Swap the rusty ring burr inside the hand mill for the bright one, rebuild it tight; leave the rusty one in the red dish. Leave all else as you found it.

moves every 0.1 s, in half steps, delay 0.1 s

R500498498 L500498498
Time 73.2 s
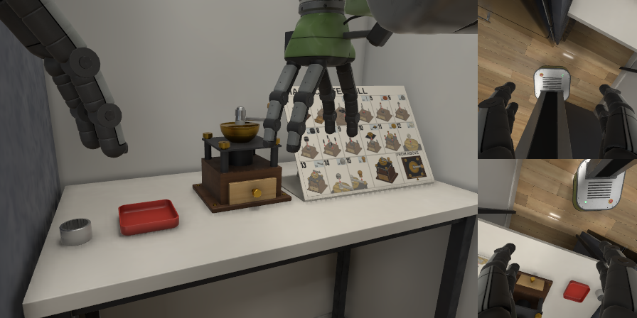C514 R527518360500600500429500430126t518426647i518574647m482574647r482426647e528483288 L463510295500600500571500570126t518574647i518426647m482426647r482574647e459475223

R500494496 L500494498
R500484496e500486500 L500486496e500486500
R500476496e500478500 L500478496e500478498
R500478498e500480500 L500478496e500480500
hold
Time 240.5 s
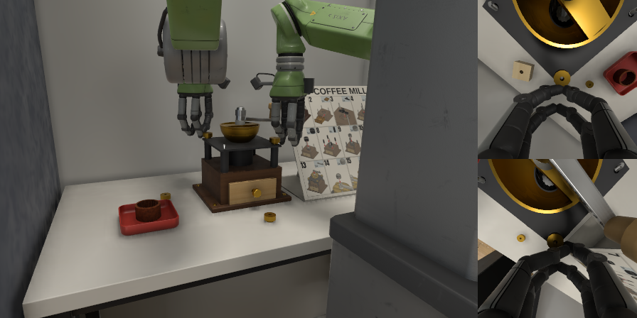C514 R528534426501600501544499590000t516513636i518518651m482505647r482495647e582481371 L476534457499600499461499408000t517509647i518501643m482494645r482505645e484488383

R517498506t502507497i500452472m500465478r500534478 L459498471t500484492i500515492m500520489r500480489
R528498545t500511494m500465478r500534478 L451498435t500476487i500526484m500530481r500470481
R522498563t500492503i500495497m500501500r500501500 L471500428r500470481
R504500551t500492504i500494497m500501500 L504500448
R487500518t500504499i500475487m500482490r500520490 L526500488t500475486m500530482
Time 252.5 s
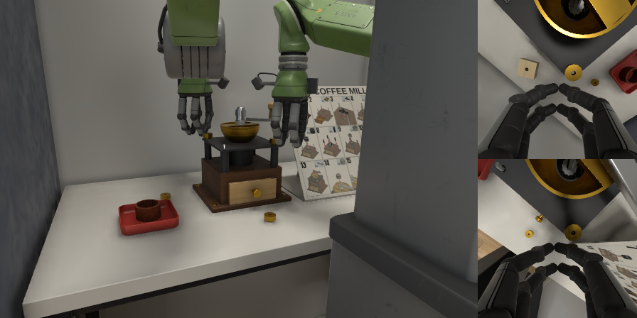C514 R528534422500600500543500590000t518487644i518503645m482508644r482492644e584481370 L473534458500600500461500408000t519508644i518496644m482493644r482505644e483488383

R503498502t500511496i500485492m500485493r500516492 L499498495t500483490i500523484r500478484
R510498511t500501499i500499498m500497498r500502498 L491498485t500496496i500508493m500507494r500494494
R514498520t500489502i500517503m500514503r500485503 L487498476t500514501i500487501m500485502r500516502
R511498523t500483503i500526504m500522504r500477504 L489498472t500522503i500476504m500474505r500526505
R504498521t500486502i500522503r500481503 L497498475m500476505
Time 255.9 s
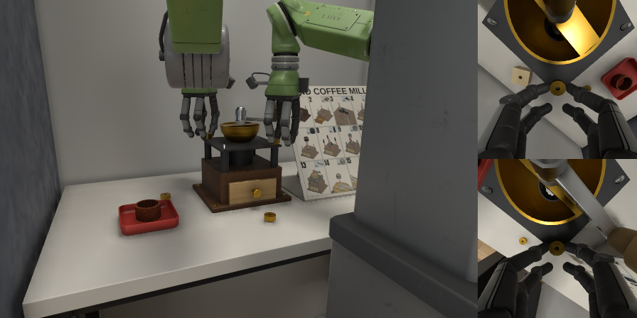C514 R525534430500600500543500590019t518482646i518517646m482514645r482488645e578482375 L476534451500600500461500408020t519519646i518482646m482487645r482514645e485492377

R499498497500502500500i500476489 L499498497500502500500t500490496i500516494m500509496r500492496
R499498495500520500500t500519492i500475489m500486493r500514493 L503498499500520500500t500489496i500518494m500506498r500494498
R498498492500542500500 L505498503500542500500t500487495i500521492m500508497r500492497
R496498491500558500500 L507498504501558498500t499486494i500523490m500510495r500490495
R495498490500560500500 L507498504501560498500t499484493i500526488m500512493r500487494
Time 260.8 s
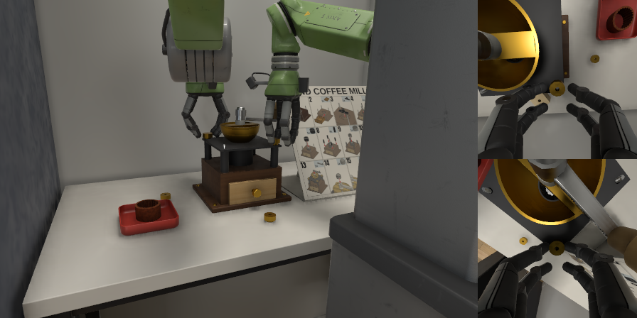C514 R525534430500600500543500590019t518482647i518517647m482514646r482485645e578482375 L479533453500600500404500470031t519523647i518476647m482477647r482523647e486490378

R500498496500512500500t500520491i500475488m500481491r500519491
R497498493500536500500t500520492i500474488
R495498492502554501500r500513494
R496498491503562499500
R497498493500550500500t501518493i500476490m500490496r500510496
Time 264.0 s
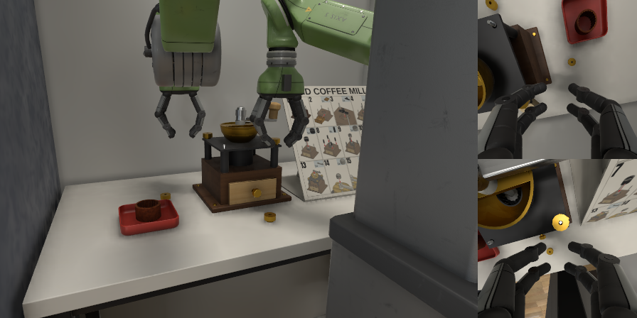C514 R521536414500600501600500506034t518475647i518525647m482521646r482478646e583489371 L464536440501600501400501493033t519524647i518475647m482475647r482524647e481493368

R480598434499550502500 L474600470499534502500
R479596443499550502500t500501500 L479594480500532500500
R482580454499544502500m500501500r500499500 L483580485502526501500
R482566463499536502500 L488562488502520501500
R488546474501524503500 L492542490502514501500
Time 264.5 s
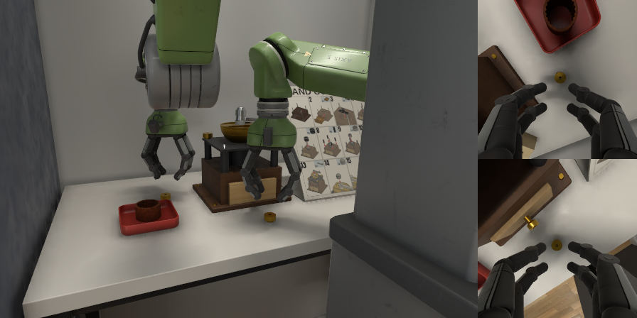C514 R516558400501600500595499467033t518476647i518525647m482524646r482476647e586498371 L458559435500600500402501518033t519524647i518475647m482475647r482524647e481499362

R493528484501514503500 L497524493502508501500
R498512492 L499512497502504501500
R499506497499502502500 L501504498
hold
hold
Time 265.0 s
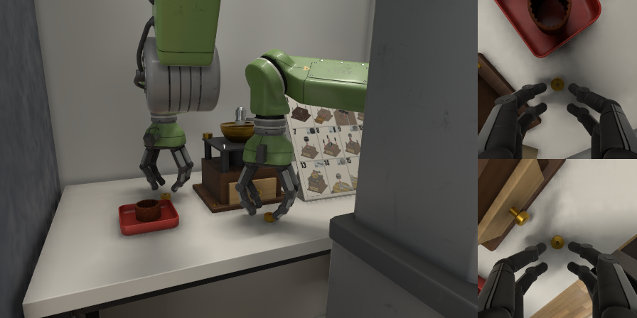C514 R515563398500600500592500461033t518476647i518525647m482524646r482476647e587499371 L457562435500600500403500522033t519524647i518475647m482475647r482524647e481500361

R501498498
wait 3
R502508497 L503508499
R502518497 L502518501
R502522497 L503522499
R501520498 L503520499
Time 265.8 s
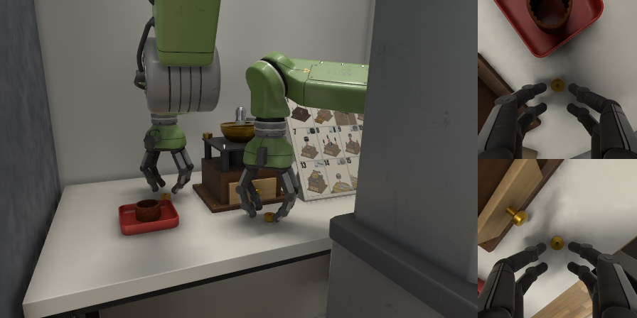C514 R515565398500600500592500461033t518476647i518525647m482524646r482476647e587500371 L457565435500600500402500522033t519524647i518475647m482475647r482524647e481500361

R501514498 L501514498
R501510498 L500508500
L501504498
L501502498
hold
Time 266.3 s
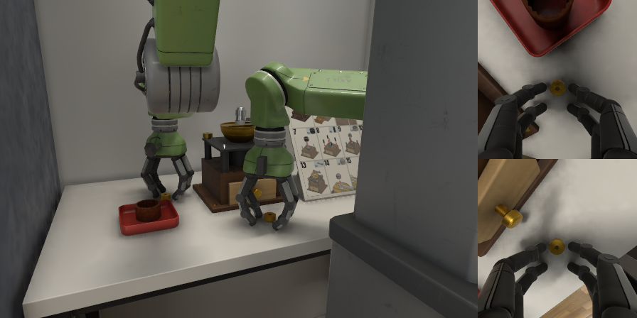C514 R515568398500600500592500461033t518476647i518525647m482524646r482476647e587500371 L458568435500600500402500522033t519524647i518475647m482475647r482524647e481500361

hold
Rt500503500i500496499m500498500r500503500 Lt500497500i500503500m500503500r500497500
Rt500505500i500494499m500495500r500505500 Lt500495500i500506500m500506500r500495500
Rt500505500i500494500r500505500 Lt500495500r500495500
Rt500505500i500495500m500495500r500505500 Lt500495500i500506500m500506500r500495500
Rt500504500i500496500m500495500r500504500 Lt500498499i500504499m500504499r500497499
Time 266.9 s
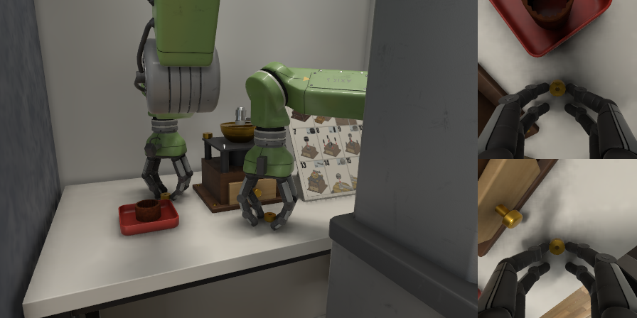C514 R515568398500600500592500461022t518481647i518519647m482519646r482481647e587500371 L458568435500600500402500522022t519519647i518481647m482481647r482519647e481500361

Rt500504498i500495498m500495498r500505498 Lt500494498i500509497m500509497r500491497
Rt500507497i500489496m500490496r500510496 Lt500490496i500515494m500514495r500486495
Rt500511495i500483493m500486494r500515494 Lt500488495i500517493m500514494r500486494
Ri500484494m500489496r500511496 Lt500488496m500510496r500490496
R501490498t500512496i500483494m500493498r500508497 Li500517494
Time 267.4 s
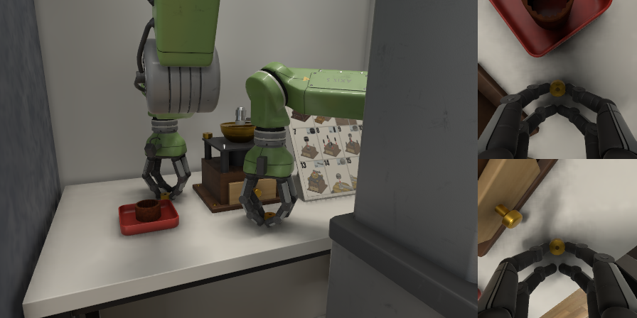C514 R515568398500600500592500461018t518483646i518517646m482507642r482494642e587500371 L458568435500600500402500522018t519517646i518483646m482494642r482507642e481500361

R500478500r500505498
R498458503
R493440507
R488418512
R483402516501502498500t500510496i500485494m500497499r500503499 L501496498500502500500
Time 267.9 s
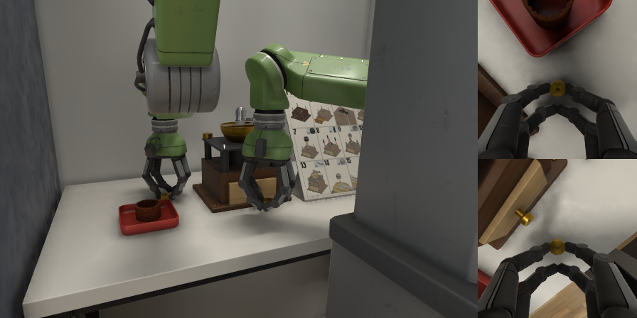C514 R514556400499600500592501461018t518483646i518517646m482506642r482494642e586498371 L458568435500600500402500522018t519517646i518483646m482494642r482506642e481500361

R476388520501512498500m500498499e457464516 L501488498500506500500i500516494m500504499r500496499e499502502
R474380524499526497500t500509497i500486495r500502499e469476512 L504478498500514500500e501496498
R472380534498542499500i500487495m500499499 L510462495500530500500t500490497i500515495m500503499
R471382548498558499500 L520448491500546500500i500514495r500497499
R475394571499576497500t500509497m500499500r500501500 L530430486500566500500t500491497i500512496m500501500r500499500
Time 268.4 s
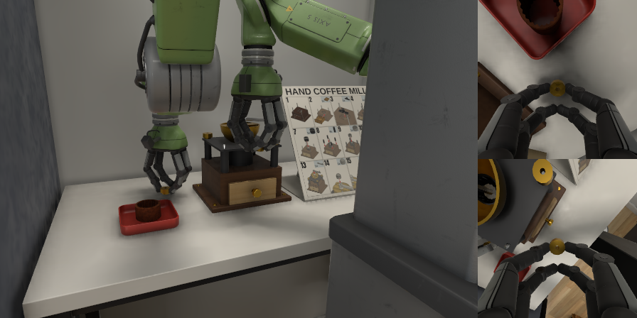C514 R507526408499600500578500437018t518483646i518517646m482507642r482494643e573489376 L459561434500600500409500541018t519517647i518483647m482494643r482507643e482499360

R483406593501590498500 L538418481500582500500t500493498i500510497m500498501r500502501
R490422611501598498500 L544410473500596500500t500495498i500507498m500496501r500503501
R498434623500600500500 L549408469499606502500t500496498i500506498m500495501r500504501
R502452628502600501500t500508497i500489496m500501500r500500499 L554410465497610501500t500497498i500505498m500495501r500505501
R504472631503600499500t500507497i500491497r500499500 L558416458497612501500r500504501
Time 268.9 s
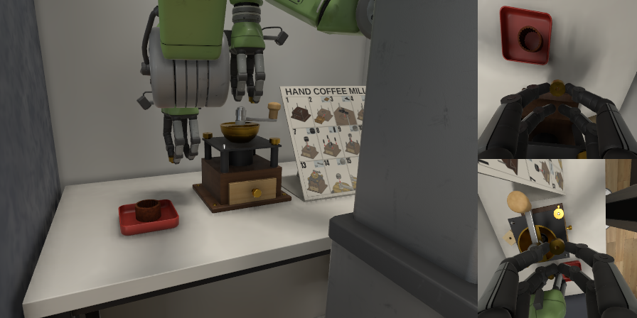C514 R504508436500600499504499400018t518483647i518517646m482507643r482493643e559473390 L470539427500600501470499596020t519518646i518482647m482489645r482511644e486496354

R505514622503600499500t500506498m500502501r500498501 L567430452498612499500t500493498i500509497m500503499r500498499
R503554610503598499500t500508497i500489496m500499500r500501500 L575446447498612499500t500489497i500515495m500509497r500491497
R503580584504588500500t500511496i500485494m500495498r500505498 L579470452497606501500t500488496i500517494m500511496r500489496e516456451
R502584562503576502500 L576490460497596501500t500488495i500518493m500509496
R504574543503560502500r500505498 L565504470498580499500t500490497i500515495m500504499r500497499
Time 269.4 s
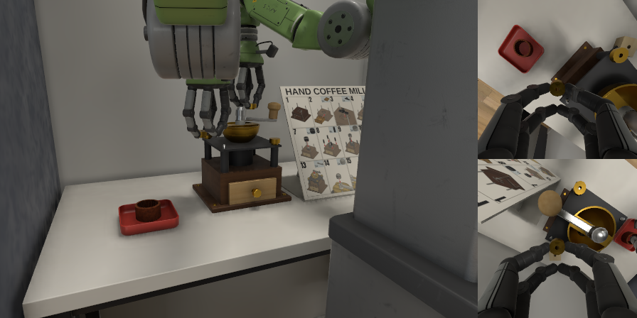C514 R505520462501600499431500428018t518483646i518517646m482507643r482494643e551483407 L488528416499600501560500580018t519517646i518483647m482494643r482506643e490487342

R505556531503546502500i500486495m500497499r500503499 L552510480498564499500t500492497i500512496m500500501r500500501
R501538517503528502500t500509497i500487496m500499500r500501500 L535510489498544499500t500494498i500510497m500498501r500502501
R499524509502516501500i500488496 L521508492498528499500t500495498i500508498m500497501r500503501
R501510503t500508497i500489496m500501500r500499500 L510502495501514498500i500506498m500496501r500504501
Rt500507498i500491497m500502501r500498501e506470490 Lt500496499i500506498m500496501r500504501
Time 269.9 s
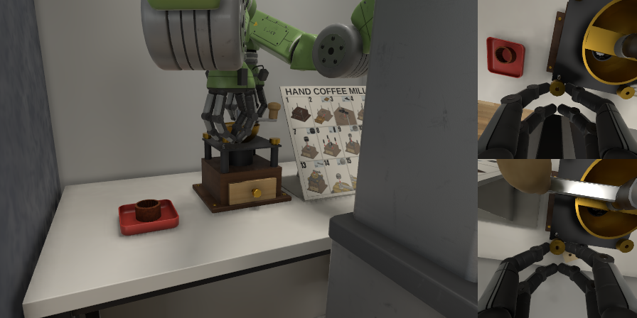C514 R505530467501600499415500447018t518483646i518518646m482508643r482493643e551488410 L497530413500600500585500553019t519517647i518482647m482491644r482509644e490486339

Rt500505498i500492498m500503501r500497501 Lt500497499i500505498m500496501r500504501
R501498498502500501500 Lt500496499i500506498m500498501r500502501
R501498498i500493498m500503501r500497501 Lt500494498i500509497m500502499r500498499
Ri500492497m500501500r500499500 Lt500491497i500513496m500506498r500494498
Rt500508498i500488496m500497499r500503499 Lt500492497i500512496
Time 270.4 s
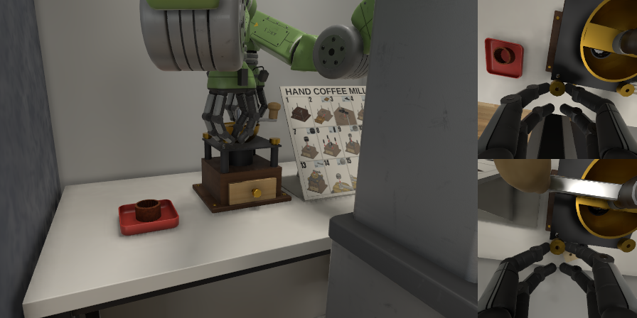C514 R505530467500600500415500447019t518483646i518518647m482511644r482490644e551489409 L497530413500600500585500553019t519517647i518482647m482490644r482510644e490486339

Rt500510497i500485495m500494498r500506498 Li500511496m500503499r500497499
R502498497t500511496i500483494m500492497r500508497 L500500500t500495498i500508498m500498501r500502501
R508500486t500509496i500487495m500497499r500503499 L494500510i500506498m500496501r500504501
R513504480t500507497i500490496m500501500r500499500 L489502519t500496499i500505499m500495502r500505502
R512506484t500506498i500492497m500503501r500497501 L492502516t500497499
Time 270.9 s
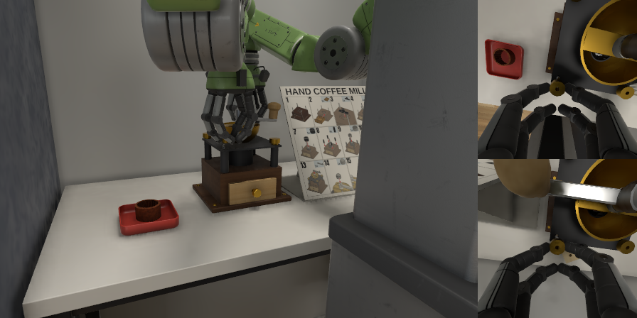C514 R506530465500600500415500447018t518483647i518517647m482507643r482493643e553490407 L495530415500600500585500553019t519517647i518482647m482489645r482511645e490486341

R507506493t500505499i500493498m500504502r500496502 L499504506t500496499i500506498m500499501r500501501
R502506497t500504499i500494499m500504502r500496502 L500506500
R501510498 L499510497m500499500r500501500
R501508498t500504499i500495499m500503501r500497501 L500510496t500497499i500505499
R501508498500506500500t500503499 L499508497500506500500i500504499m500498500r500502500
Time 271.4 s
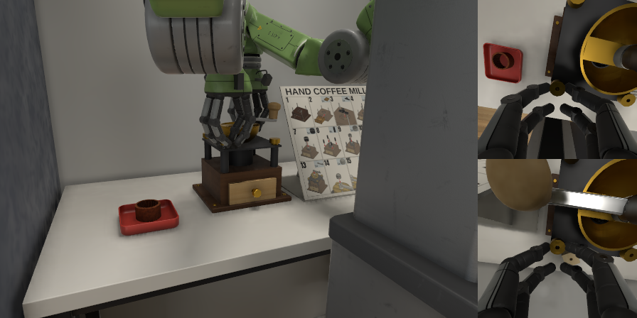C514 R507532465500600500415500447019t518483647i518518647m482512645r482489645e553491407 L495532416500600500585500553020t519518647i518482647m482487646r482513645e490487341

R507504500500538500500i500495498m500503500r500497500 L495504497500538500500
R513502501500574500500i500496498m500502500r500498500 L491502495500572500500t500496499i500505498r500500501
R518502502500594500500i500496499 L487500494500590500500t500494498i500508497m500504499r500496499
R517500499500598500500t500504499i500494498m500499500r500501500 L486500496500596500500t500492497i500511496m500506498r500494498
R516500496500598500500t500507497i500488496m500493498r500507498 L487500499500596500500t500493497i500510497m500505498
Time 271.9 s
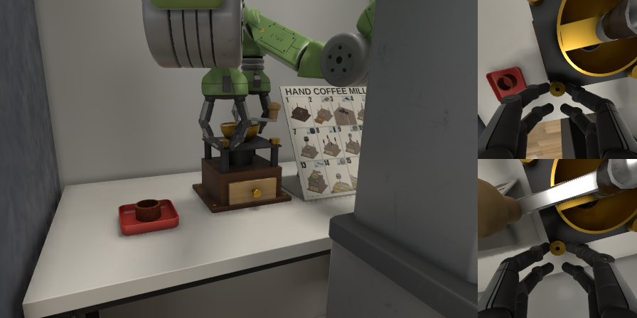C514 R510533465500600500400500505020t518483647i518519647m482514646r482486645e555493406 L492533416500600500600500497019t519517647i518482647m482489645r482511645e490485340

R515500495500594500500t500509496i500485494m500490496r500510496 L487498502500590500500t500494498i500508498m500501500r500499500
R512494496500560500500t500508497i500487496m500493497r500507497 L492494502500558500500t500496499i500506498m500498501r500502501
R505490499500524500500t500507498i500489497m500499500r500501500 L497490501m500497501r500503501
R503490499 L501490498502504501500m500497501r500503501
Rt500505498i500490497m500502501r500498501 Lt499496499i500504499m500497501r500503501
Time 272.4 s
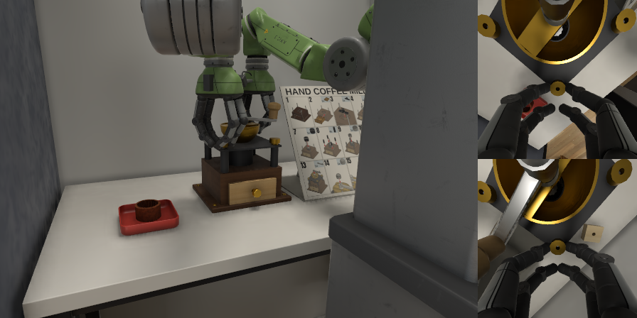C514 R512532465500600500412500548019t518483647i518518647m482508644r482493644e556494406 L490532416500600500590500455020t519518647i518482647m482489645r482511645e490482340

Rt500505498i500492497m500503501r500497501
R501494498t500504499i500493498m500504502r500496502 Lr500502500
Rt500503499i500494498m500504501r500496501 Li500504499m500498500
Ri500495498m500504501r500496501 L501498498t500497499
Rt501503499
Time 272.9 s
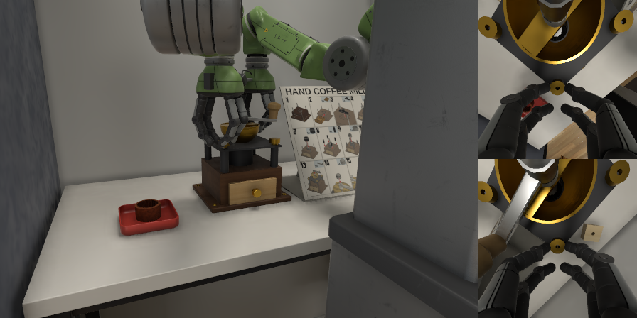C514 R512532465500600500412500547020t518483647i518519647m482514646r482487645e556494406 L491532416500600500590500455020t518518647i518481647m482486646r482514646e490482340

hold
Rt500502499i500496499 Li500504499m500501500
R499500497t500501500i500499500 L501500498t500499500i500501500
Rt499500500i500501500 L501502498t500501500i500499500m500499500
R499502497t500499500m500501500r500499500 Lt500502500i500499500m500498500r500502500
R499502497500498500500t500498500i500502500m500502500r500498500 L499504497t500502500i500498500m500497500r500503500
R497506501500480500500t500497500i500503500m500503500r500497500 L500508496500494500500t500503500i500497500m500497500r500503500
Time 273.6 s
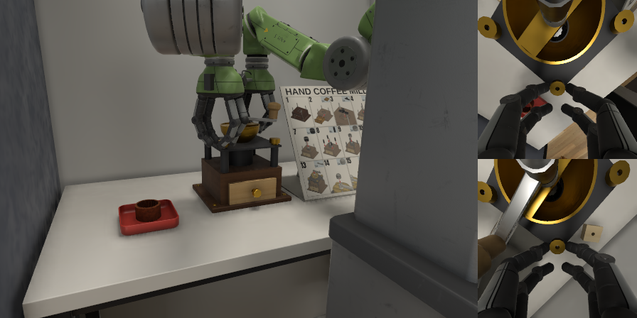C514 R512532464500600500412500547023t518481647i518520647m482515646r482486645e556494406 L491532416500600500590500455024t518520648i518480648m482484646r482515646e490482340

R497506505500464500500t500495499i500506499m500506500r500493500 L499510490500490500500t500505499i500495499m500494500r500506500
R504504521500470500500i500503500m500507501r500493501 L493506477500492500500i500497499m500494500r500506500
R511500532i500501500r500494501 L488502467t500502500m500495501r500505501
R510498525 L491500473r500503501
Rm500502500r500498500 Lt500499500r500502501
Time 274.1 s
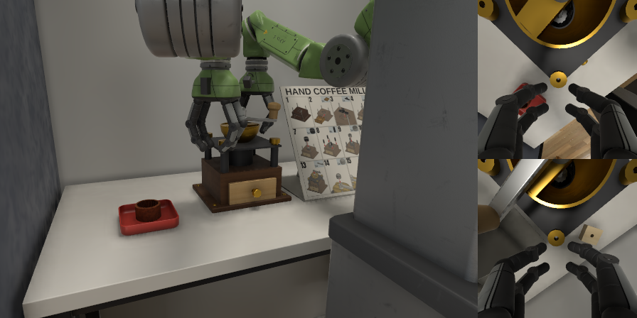C514 R512533470500600499405500531032t518476646i518524647m482522646r482478646e555492409 L489534411500600500592500460032t518524647i518476647m482478646r482522646e490483335

Lm500499500
Rr500499500
hold
hold
R498500503499500495500t500505500i500494499m500496500r500504500 L502498492t500494500i500505500m500505500r500495500
R495500509497500489500 L504498486
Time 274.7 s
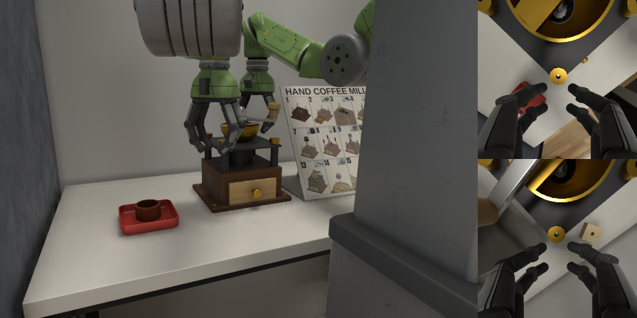C514 R512534470501600499405501531029t518477646i518523647m482523646r482477646e554492410 L489534411500600500592500460029t518522647i518477647m482477646r482522647e490483334

R489498510497500486500i500494499m500496500r500504500 L509500485t500494500i500505500r500495500
R485498505497500486500t500504500i500495500m500496500r500504500 L513500489t500494500i500505500m500505500r500495500
R483498501497500489500t500504500i500496500m500496500r500504500 L516500493t500494500i500505500m500505500r500495500
R485498502497500489500t500504500i500496500m500496500r500504500 L516500493t500494500i500505500r500495500
R486498501t500504500i500496500m500495500r500504500 L516498493t500494500i500505500m500505500r500495500
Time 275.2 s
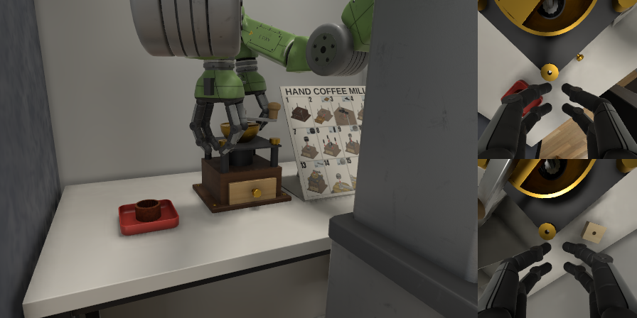C514 R509534472513599496406513530014t518485646i518515646m482516646r482484646e548486415 L492534408500600500592500460011t518512647i518485647m482485646r482514647e490483332

R485498498t500504500i500496500m500496500r500504500 L516498496t500495500i500505500m500505500r500495500
R484498488t500504500i500496500m500495500r500504500 L522498506t500494500i500505500m500505500r500495500
R486498477t500504500i500496500m500495500r500504500 L520498517i500506500m500505500r500495500
R514498473t500504500i500496500m500495500r500504500 L492498525i500506500m500505500r500494500
R546498474t500504500i500496500m500495500r500504500 L459498529i500505500m500505500
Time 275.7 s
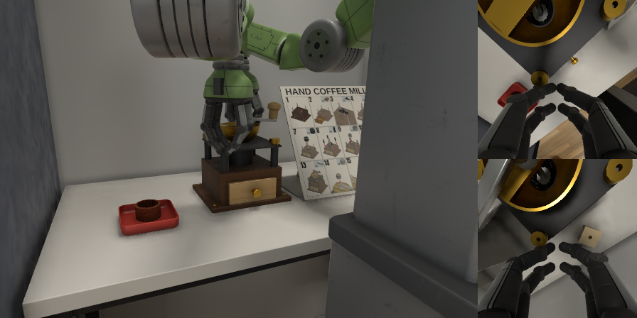C514 R506533469514599497406514530000t517495645i518509646m482509647r482490646e546486413 L494534410500600500592500461000t518506648i518494647m482492647r482507647e490483334

R570504475t501501502i500495500m500495500r500505500 L440500536t500495498i500502499m500503499r500496498
R572506478m500496500r500505500 L443496535t500493497i500502498m500504498r500495497
R551506494t503488507i500489496m500497499r500503499 L470494507t501486495i500507496m500510495r500489495
R510508511t502500500i500476489m500486493r500513493 L496498479t503470487i500518490m500522488r500478488
R457504528t500515492i500469483m500475485r500525486e466466533 L533500466t503463481i500525483m500531480r500469480e502504482
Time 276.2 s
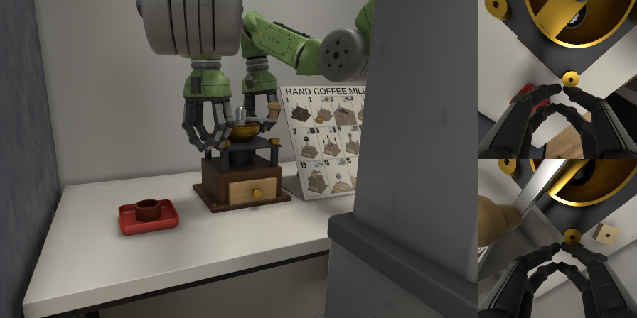C514 R518533468513599496406513531000t519497646i518509647m482506647r482494646e553490410 L486533413500600500591500459000t517508649i518499644m482494646r482505646e490483337

R423498530t500521487i500466479m500469479r500531480 L559502465t502479488i500517490m500522487r500478487e501498468
R430498507t500520488i500467480m500470480r500530481 L555502487500498500500t501480489m500522488
R464498483 L535502507t501478487i500520488m500524485r500476485
R512496472m500470481 L498496522t501479488i500519489m500523486r500477486
R552498473t500516490i500471483m500474484r500525484 L464496527t501484491i500511494m500516491r500484491
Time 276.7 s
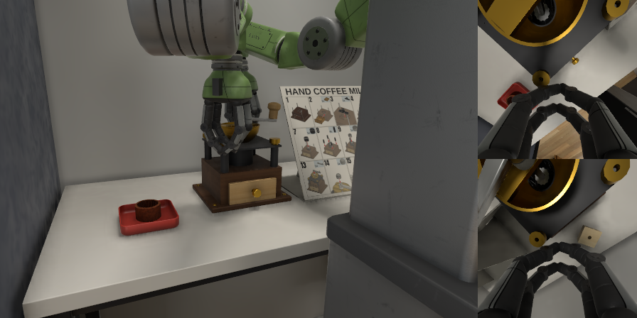C514 R506533469514599496406514530000t518499645i518508647m482505646r482495646e547485413 L494534410500600500592500460000t518509649i518501643m482494646r482504646e490483335

R572502478t500509494i500481490m500483491r500516491 L440498536t501490495i500500499m500506497r500493497
R573510484t501495501i500486494m500493496r500506496 L437500538t501493497i500494502m500502499r500498499
R550502503t501491505i500471487m500484491r500515491 L465496511t501494497m500502499
R518506516t501497503i500458477m500474482r500526483e498482515 L498498480t503477490i500507496m500514492r500487492e499502497
R467506524t500504498i500459476m500471481r500528482 L538500465t503465484i500520488m500525485r500475485e503502464
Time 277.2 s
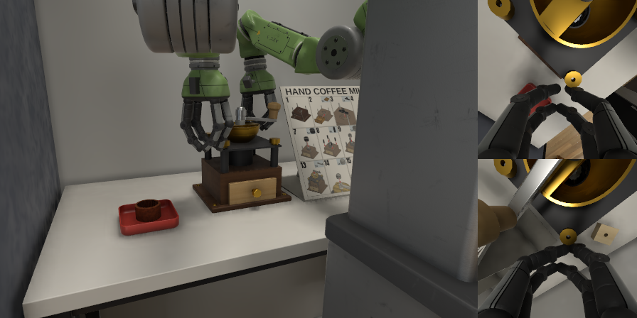C514 R517533468513599496406514531000t518506640i518514649m482504645r482494645e553488410 L485534413501600499591499459000t518509648i518498644m482493646r482505646e490482337

R429500527t500501500i500473487m500483491r500517492 L561500465t501474485i500525484m500529481r500471481
R430498507t500501500m500483492 L557502483m500529482
R457496486t500510494i500462476m500471481r500530482 L531498510t500477486
R508498475m500470481 L493500524i500526484
R551498475i500463477 L460498527t500482490i500517491m500521489r500480488
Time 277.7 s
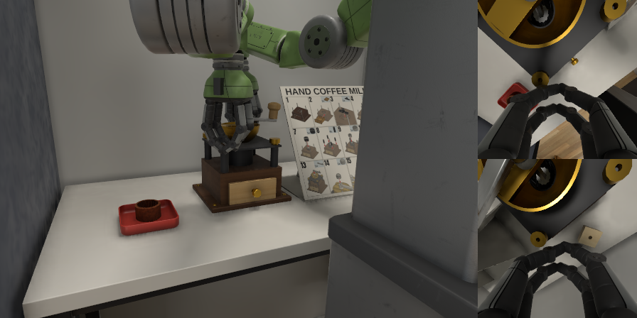C514 R506533469514599496406515530000t518506640i518511649m482504645r482495645e547485413 L494534410500600500592500460000t518508647i518500642m482494645r482504645e490482335

R571500480t500505498i500471484m500478488r500521488 L440498536t500488494i500505498m500511495r500489495
R567506487t501496503i500479490m500488494r500512494 L437500539t500494497i500495502m500501499r500499499
R545514507i500475490m500488495r500511495e522496490 L464500513t500496498i500495502m500501499r500499499e497500520
R514514516t500500502i500460481m500477487r500522488e496484514 L503500476t501489494i500508495m500513493r500487493e501502475
R473512521t499504499i500458475m500470480r500530481e468476532 L546496451t500480489i500521488m500525486r500476485
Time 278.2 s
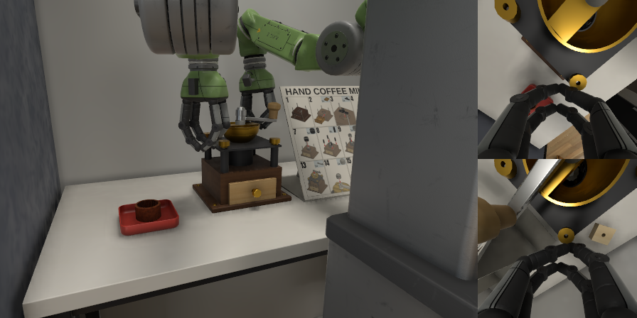C514 R516533469513599495406514531000t519506640i518514649m482505646r482494645e553486410 L484534414500600500592500460000t518506646i518496644m482493645r482505645e489482337

R434498520t499496503i500482492m500490496r500509496 L570498454t500478487i500526484m500529482r500472482
R434494504t499496503i500484494m500492497r500507498 L562498484t500477487r500472482
R459498487m500491497r500508498 L533500511m500528483
R506502478t500512493i500461475m500468479r500532480 L491502527
R547498477 L459500529t500483491i500518491m500520489r500480489
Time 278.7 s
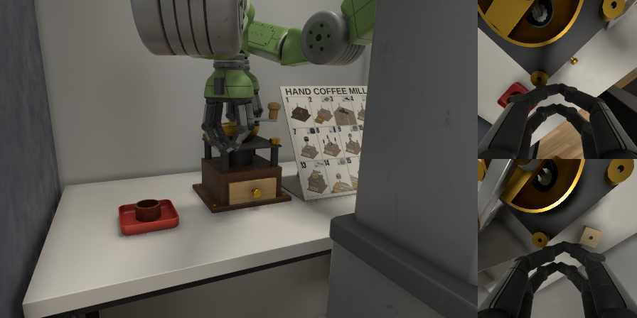C514 R506533469514599496406514530000t519504641i518511649m482505646r482494646e547483413 L494534410500600500592500460000t518508647i518500642m482495644r482504645e490483335

R569498479i500462475 L440500533t500488494i500505498m500510495r500489495
R569506483t500507496i500463478m500472482r500528483 L437500539t500494497i500494502m500501500r500499500
R547512500t500506497i500458474m500469479r500530480 L465498511t500494498i500495502m500501500
R513514513t500500501i500458477m500472482r500527483 L503498476t501489495i500507496m500513494r500487494
R468506522t500495504i500472487m500483491r500517492 L546496451t501481489i500520488m500525486r500476485
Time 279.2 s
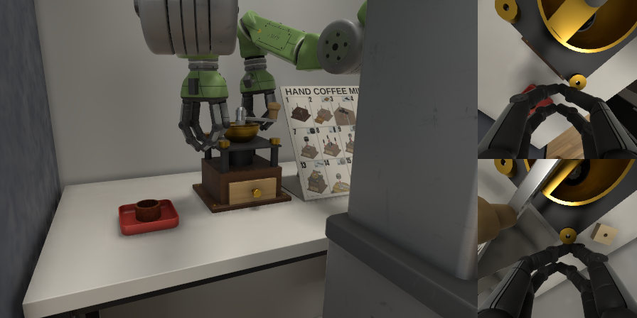C514 R516533469512599496406513531000t519509639i518516650m482504646r482495646e553486410 L484534414500600500592500460000t518506647i518496644m482493645r482505645e489482337

R434504520t500487508i500489497m500500501r500500501 L569498456t500478486i500526484m500529482r500471481
R431496505m500499500 L559500484t500477486
R459498487i500491497m500499500 L532502513r500472482
R506500478t500496502i500488495m500494497r500507497 L492502528
R547500477t500509496i500477489m500482491r500519491 L461500530t500483491i500518491m500520489r500480489
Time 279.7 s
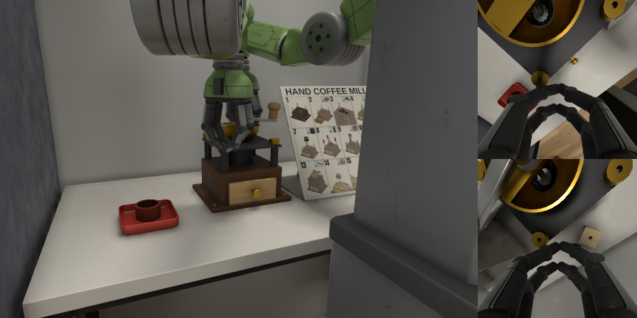C514 R506533469514599496406515530000t518498646i518510649m482506647r482493647e547483413 L494534410500600499592500460000t518508647i518500642m482494645r482504645e490483335

R568500476t500507496i500480490m500484492r500517492 L440498533t500488494i500505498m500511495r500489495
R572506478t501500500i500478490r500515493 L438500537t500494498i500494503m500501500r500499500
R547504496t502486506i500482493m500494497r500505497 L468498511i500495502
R511506509t502509495i500455473m500467478r500531479 L505496473t501489494i500508496m500513493r500487493
R466502517t501514491r500532478 L545496450t501481489i500521488m500524485r500475485
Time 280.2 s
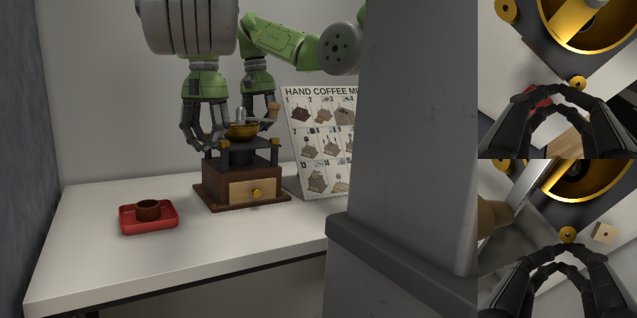C514 R517534469513599496406514531000t518502644i518511649m482505647r482495646e554486409 L484534414500600500592500460000t518506646i518496644m482493645r482505645e489482337

R432494519t500493503i500494498m500499500r500501500 L570498454t501478487i500526484m500529482r500471481
R433496506t500493503 L560500483i500526484
R456500492t500503498i500477489m500483492r500517492 L537502513t500477487r500472482
R480502490t500514492i500468482m500473484r500527484 L518502520
R496500495 Lt500483491i500518491m500520489r500480489
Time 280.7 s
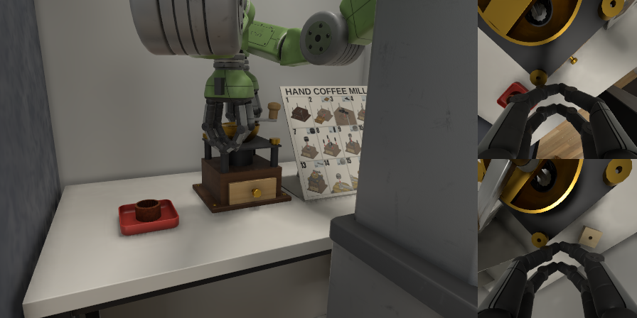C514 R504534470514599496406515530000t518499645i518508648m482505647r482495647e545482414 L496534410500600500592500461000t518506647i518498643m482495645r482504645e490483335

Rt500510495i500477487m500480489r500520489 Lt500490495i500507497m500510495r500489495
Rt500504498i500484492m500488494r500512494 Lt500497498i500498502m500501500r500499500
Rt500498500i500493497m500496498r500503498 Li500498501m500501500
Rt500498500m500497498 Lt500497498m500501499r500499499
Ri500493496m500496497 Lm500502499
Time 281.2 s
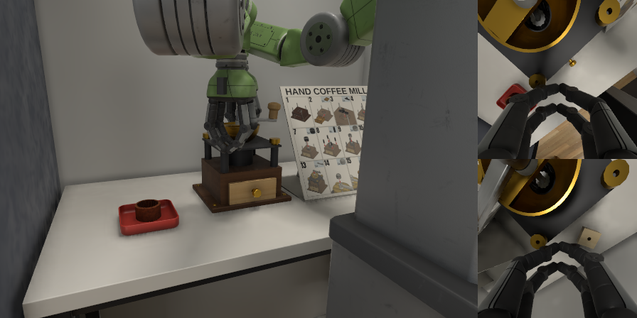C514 R505533469513599496406514530000t518496645i518508648m482506647r482493647e546483414 L496533410500600500592500460000t518508647i518496644m482493646r482506646e490483335

hold
R502500501t500501499i500494497 Li500498501
hold
Lt500497498
Rr500504498 Lr500497499
R515498495 L485500505m500503499
R540498485m500496498 L462500516
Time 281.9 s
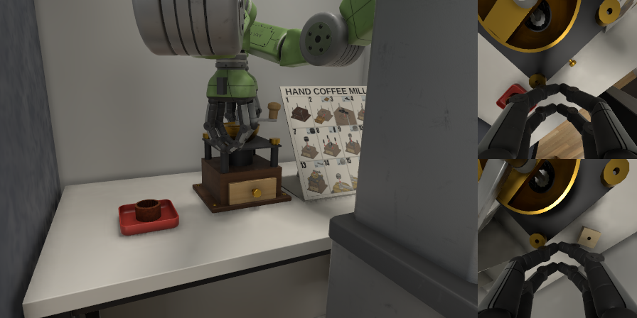C514 R505534470514599496406514530000t518496645i518508648m482506646r482494646e546483414 L496533410500600500592500460000t518509646i518496644m482492645r482506645e490483335

R562500479t500501500 L441500527
R570504475t501500500i500488495m500491496r500509496 L430500534i500491504
R553508483t502502498i500474486m500480488r500520488 L441502523i500486506
R517510506t501514491i500461476m500470480r500530480 L468502502t500488496
R474506531t500516490m500470480 L515504476t501484493i500503498m500514493r500486493
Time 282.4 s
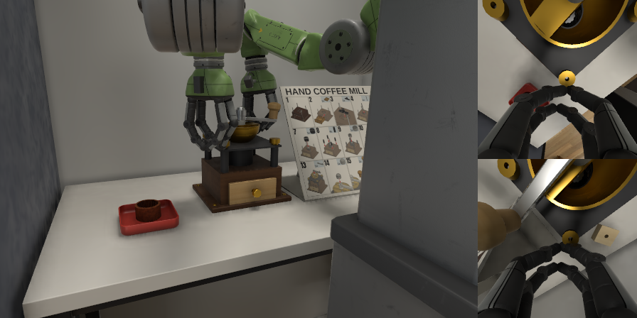C514 R518533467512599497406513531000t518499643i518508647m482505645r482495645e554487409 L484533414500600500591500459000t518511647i518497643m482493645r482506645e489482338

R437502534t500516491m500470481 L556500462t501480489i500520488m500525486r500475485
R428496514i500467479r500530482 L568498469t500478488i500526484m500529482r500471482
R448494489t500516492i500466479 L554498493t500501502i500496504m500500502r500500502
R489496472 L518498513t500501502i500496504m500500502
R531498472t500513493i500469481m500473484r500526484 L475498525t500500501i500498503m500501501
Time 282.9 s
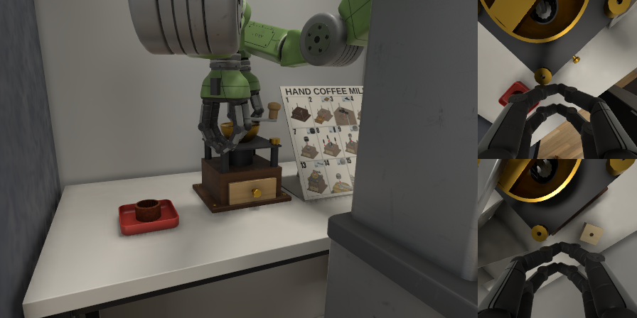C514 R505533471514599496406515530000t518500643i518508648m482505645r482495645e546483414 L495534410499600500592501460000t518507647i518495645m482493646r482506646e490483334

R560500478t500506497i500478489m500482491r500517491 L447500533t500499499i500498501m500501499r500498499
R570504482t500497501i500488495m500492497r500507497 L433500541t500494497i500497500m500506497r500493497
R564504492t501495502i500473487m500483491r500516491 L451498526t500494497
R536502503t502500500i500460477m500472481r500526482 L484494492t502486494i500505497m500511495r500489495
R491504518t501509495i500456474m500469479r500529480 L520498468t503471487i500516491m500522488r500478487
